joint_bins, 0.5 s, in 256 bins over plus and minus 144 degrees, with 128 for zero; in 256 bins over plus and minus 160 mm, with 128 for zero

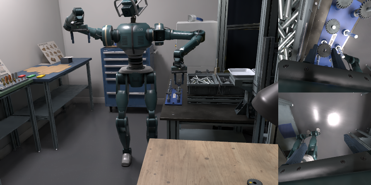R joints -1 108 31 117 -60 107 -144, 309 -368 1227, 0 0 -100, 0 -100 0, 110. L joints 84 74 -105 115 -103 70 44, 383 347 914, 4 0 -100, 3 -100 0, 41. Torso joints 461. Base. Camera 2158 184 1410, -95 -7 -30, -6 100 -4

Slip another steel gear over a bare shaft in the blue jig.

128 128 128 128 128 128 128 255 126 131 127 132 121 123 132 72 128 128 128 128
